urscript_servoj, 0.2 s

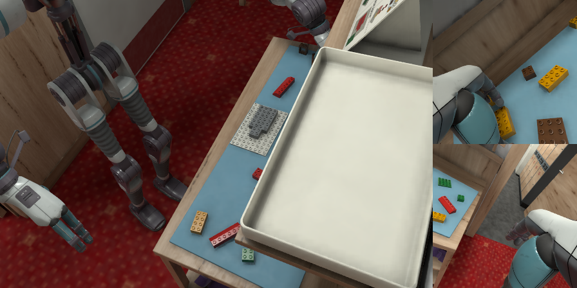R joints -32 66 31 136 49 -63 34, 428 -435 249, 1 1 -100, 100 1 1, 119, tips 21 -14 152, 30 130 154, 6 130 155. L joints 24 62 -32 96 46 -46 26, 638 480 71, 1 0 -100, -100 3 -1, 51, tips 22 -9 153, 21 -107 155, 9 -55 92. Torso joints 567. Base. Camera 1047 -470 1096, -44 40 -80, 78 62 -12
servoj([-0.5649, 1.1506, 0.5335, 2.3688, 0.8628, -1.1027, 0.5932]) # right
rq_move(0) # right
set_thumb([0.021, -0.014, 0.152]) # right
set_index([0.030, 0.130, 0.154]) # right
set_middle([0.006, 0.130, 0.155]) # right
servoj([0.4140, 1.0806, -0.5553, 1.6804, 0.7970, -0.8076, 0.4583]) # left
rq_move(145) # left
set_thumb([0.022, -0.009, 0.153]) # left
set_index([0.021, -0.107, 0.155]) # left
set_middle([0.009, -0.055, 0.092]) # left
set_torso([0.567])
set_base([0.000, 0.000, 0.0000])

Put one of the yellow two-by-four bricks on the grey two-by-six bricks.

servoj([-0.5656, 1.1499, 0.5343, 2.3686, 0.8633, -1.1027, 0.5921]) # right
set_thumb([0.021, -0.013, 0.152]) # right
servoj([0.4408, 1.0902, -0.5658, 1.6040, 0.8881, -0.7636, 0.3454]) # left
set_index([0.022, -0.108, 0.155]) # left
set_base([0.000, 0.000, -0.0002])
